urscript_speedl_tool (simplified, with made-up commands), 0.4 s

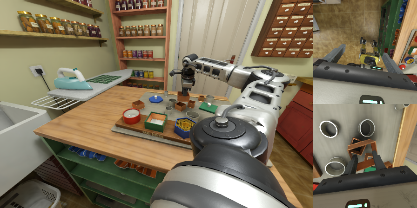R 171 271 596, 3 96 26, 12 -26 96, 44. L -367 -71 -69, 0 100 0, 51 0 86, 110. Base. Head -59 30. Camera 385, 0 49 87, 100 0 0

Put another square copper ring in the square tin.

right: speedl(in_tool([0.138, -0.190, -0.074, 0.02, -0.05, 0.18]), a=5)
right: rq_move(151)
left: speedl(in_tool([0.000, 0.000, 0.000, 0.00, 0.00, 0.00]), a=5)
left: rq_move(0)
set_base([0.000, 0.000, 0.000])
set_head([0.00, 0.00])
